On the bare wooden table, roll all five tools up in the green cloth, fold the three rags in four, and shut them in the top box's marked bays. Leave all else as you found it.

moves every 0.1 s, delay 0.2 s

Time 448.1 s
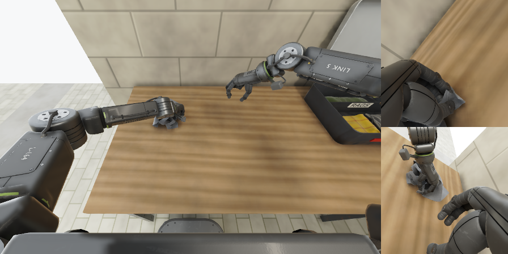C552 R544590355493600502410493543034t512516604i520563605m505563605r492534555l482533550e610539285 L486635368503600508467509406000t514463602i520450605m505451604r492464547l482465543e417572301 E500552

hold
L500495499499501500500
L501488497
L501478494499502501500m499508497
L502470490499502501500
L502467485499503501500
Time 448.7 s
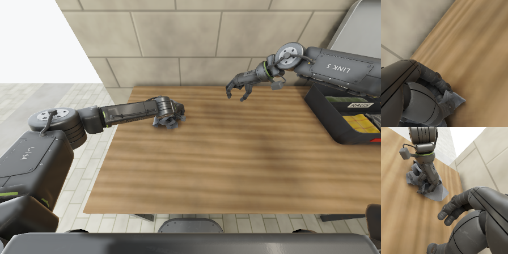C552 R544590355493600502410493543034t512516604i520563605m505563605r492534555l482533550e610539284 L486634368503600508466508406000t515463602i521450605m505451604r492464547l482465543e417571301 E500552

L501468480498504501500t500487494
L501470475498505500500
L501472471498505500500
L501474468499505500500e486486495
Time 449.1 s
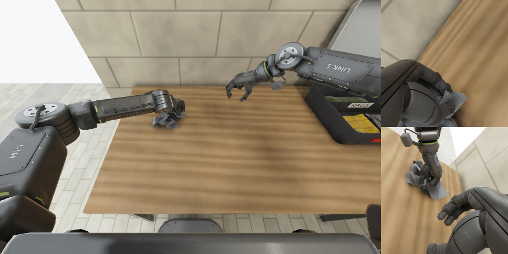C552 R544590355493600502410493543034t512516604i520563605m505563605r492534555l482533550e610539284 L487624364502600506464507407000t515463602i521451605m504451605r492464547l482465543e414567301 E500552

L501476465499506500500e485485494
L500480464499507500500
L499482464499507500500
L497485465499508500500
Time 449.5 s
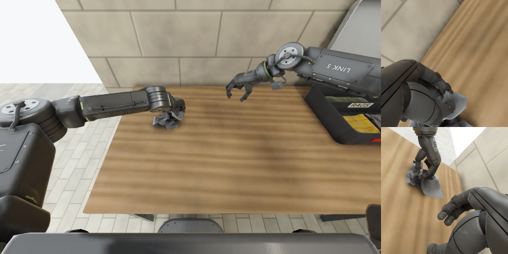C552 R544590355493600502410493543034t512516604i520563605m505563605r492534555l482533550e610539284 L488615354502600505458506409000t515463602i521451605m504451605r492464547l482465543e409562299 E500552

L495486465500508500500
L492488464500509500500
L490489463500510500500
L489490462499511500500
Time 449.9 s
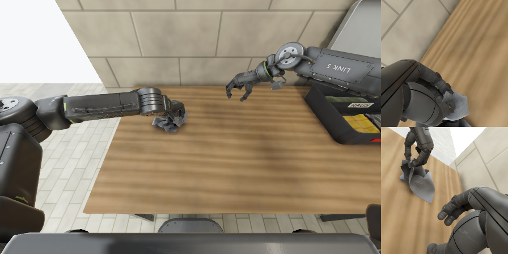C552 R544590355493600502410493543034t512516604i520563605m505563605r492534555l482533550e610539284 L487610343503600505451505413000t515463602i521451605m504451605r492464547l482465543e403559295 E500552

L488492462499511500500e478492482
L489494467499509500500
L490496474499507500500
L494498484500505500500
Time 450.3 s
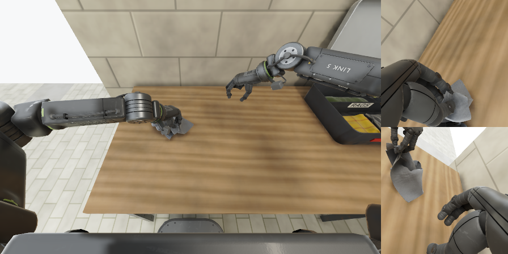C552 R544590355493600502410493543034t512516604i520563605m505563605r492534555l482533550e610539284 L484607332503600505441505419000t515463602i521451605m504451605r492464547l482465543e396557290 E500552

hold
hold
hold
hold
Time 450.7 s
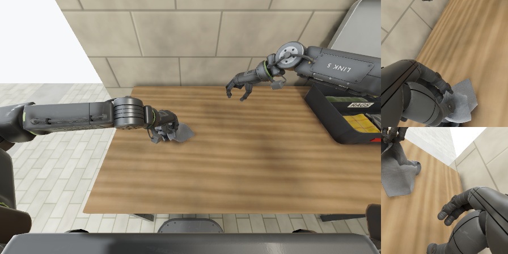C552 R544589355493600502410493543034t512516604i520563605m505563605r492534555l482533550e610539285 L482606325503600504436505423000t515463602i521451605m504451605r492464547l482465543e392556286 E500552

hold
R494502498500497500500 L499499498
R486506497500493499500m500499500 L498500497499501500500
R476512496500487499500i500499500 L496500496
R468516495500482499500i500499500 L495500496500502500500
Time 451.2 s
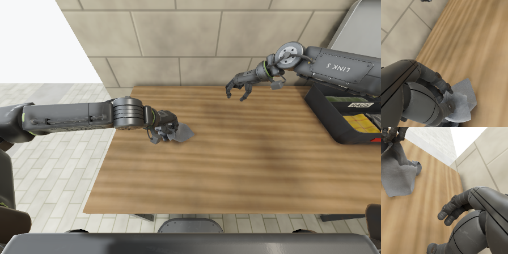C552 R543590355493600502409493541034t512516604i520563605m505563605r492534555l482533550e610539285 L482606325503600504436505423000t515463602i521451605m504451605r492464547l482465543e392556286 E500552

R464521494500480499500t500505500i500498500m500498500 L493500496500503500500
R462524493500479499500t500501500i500499500m500499500 L493500495500504500500
R461526492501478499500 L492501495500504500500
R461528491500478498500m500501500 L491501494500505500500
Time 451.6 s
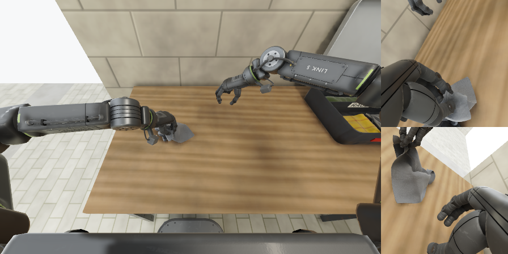C552 R534595353495600501403494524031t512518604i520561605m505561605r492534555l482533550e604542290 L480606324503600504434505425000t515463602i521451605m504451605r492464547l482465543e391556285 E500552

R460529491501478499500 L491501494500505500500
R460530490500478499500 L490501494500505500500
R460532490500479499500 L489502494500505500500
R461534489500479499500 L489503494500506500500
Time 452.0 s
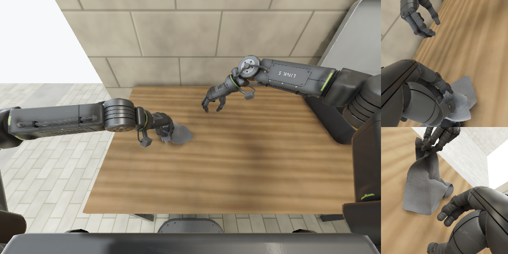C552 R521604351496600500400496499032t512517604i520561605m505562605r492534555l482533550e595547298 L477606322503600503430505429000t515463602i521451605m504451605r492464547l482465543e388556282 E500552

R461537489501479499500 L487504494500507500500
R462539488501479499500 L487504494500507500500
R468534489501482499500 L488504494500506500500
R475527491501486499500 L491503495500505500500
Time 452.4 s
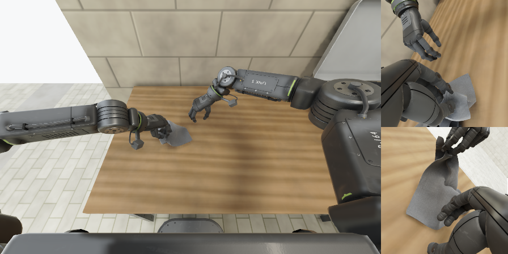C552 R509616348498600499403497476032t512517604i520561605m505562605r492534555l482533550e583554304 L474608321504600503425505434000t515463602i521451605m504451604r492464547l482465543e385555278 E500552

R485516494501491500500 L495502496
L498500498
hold
R501500499500500500500
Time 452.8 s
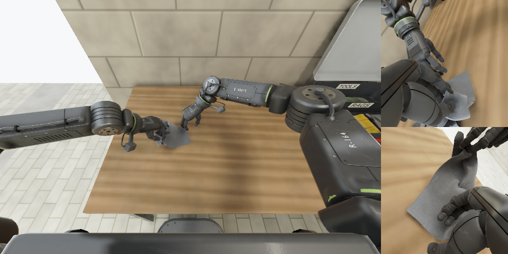C552 R501624345499600499408498461032t512517604i520561605m505562605r492534555l482533550e573560308 L471609320504600503422505437000t515463602i521451605m504452604r492464547l482465543e383555274 E500552

hold
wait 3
L502500499
hold
hold
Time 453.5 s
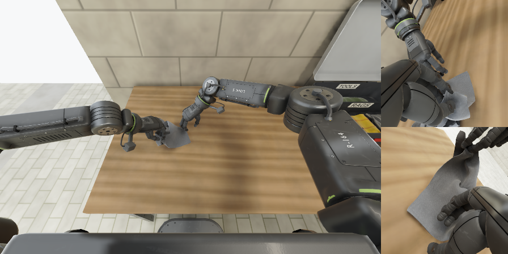C552 R501625345499600499408498460032t512517604i520561605m505562605r492534555l482533550e572561308 L471609320504600503422505438000t515463602i521451605m504452604r492464547l482465543e383555274 E500552

hold
R499501494i500501500
R497502489500501500500t500499500
R494505483500502501500
R492507480500502501500
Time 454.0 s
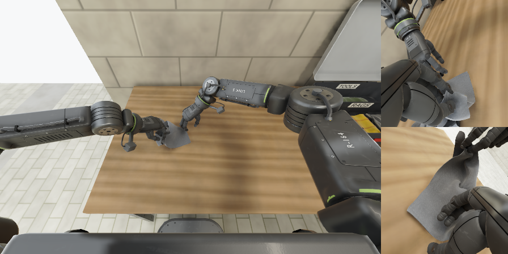C552 R501625345499600499408498460032t512517604i520561605m505562605r492534555l482533550e572561308 L471609320504600503422505438000t515463602i521451605m504452604r492464547l482465543e383555274 E500552

R490509478500502501500
R488511478500502501500
R486512479500503500500
R485514481500503500500
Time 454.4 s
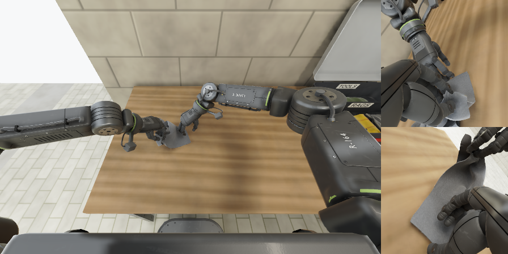C552 R498627340498600499407498462033t512516604i520562605m505562605r492534555l482533550e574561307 L471609320504600503422505438000t515463602i521451605m504452604r492464547l482465543e383555274 E500552

R489514487
R493513492
hold
hold
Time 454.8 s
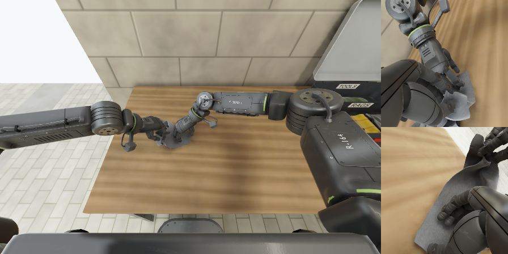C552 R493631334498600499406498465033t512516604i520562605m505562605r492534555l482533550e574562307 L471609320504600503422505438000t515463602i521451605m504452604r492464547l482465543e383555274 E500552

hold
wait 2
R501501499
hold
R501502499
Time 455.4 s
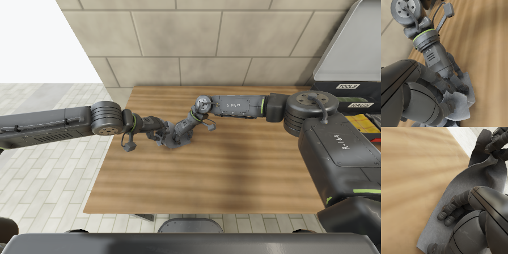C552 R493634333498600499406498465033t512516604i520562605m505562605r492534555l482533550e573564307 L471609320504600503422505438000t515463602i521451605m504452604r492464547l482465543e383555274 E500552

R500502499
R500503499
hold
hold
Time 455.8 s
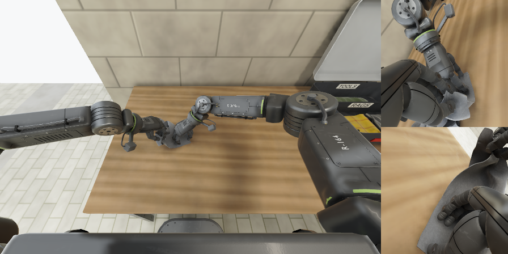C552 R493634333498600499406498465033t512516604i520562605m505562605r492534555l482533550e573564307 L471609320504600503422505438000t515463602i521451605m504452604r492464547l482465543e383555274 E500552

hold
R501502499499500501500t501502500i500499500m500499500
R501502499499500502500t501508499i500496499m500496499r500500499l500500499
Rt501514498i499493499m500493498r500500497l500500498
Rt502521495i499490498m500490497l501500498
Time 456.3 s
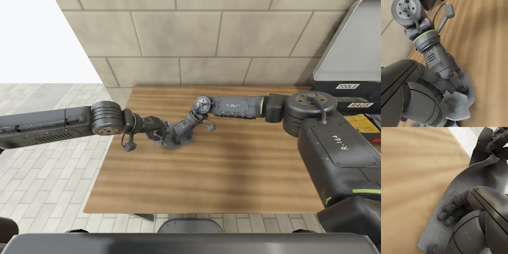C552 R493634334498600499406498465033t512516604i520562605m505561605r492534555l482533550e572564307 L471609320504600503422505438000t515463602i521451605m504452604r492464547l482465543e383555274 E500552

Rt502518495i499491498m500491497l501500498
R500501499500500501500i500493498m499493498r500500498l501501498
R501501499500500501500t500506498i500495499m499495499r500500498l500500498
R501501499t500503500i500496500m500497500r500500498l500500498
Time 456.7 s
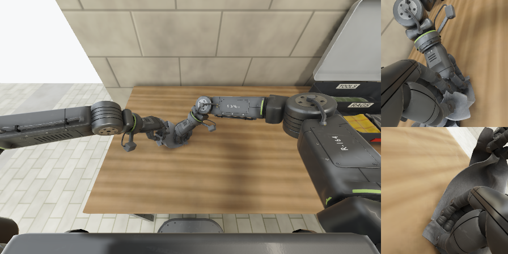C552 R493635333496600499406496465003t514536600i519551603m505551602r492534552l483533547e573565307 L471609320504600503422505438000t515463602i521451605m504452604r492464547l482465543e383555274 E500552

R501502499500500501500t500505499i500495500m500497500r500500498l500500498
R501502499500500501500m500496500r500500498
R501502499499500502500t500507498i499494499m500495499r500500498l500501498
Rt500506498r499501498
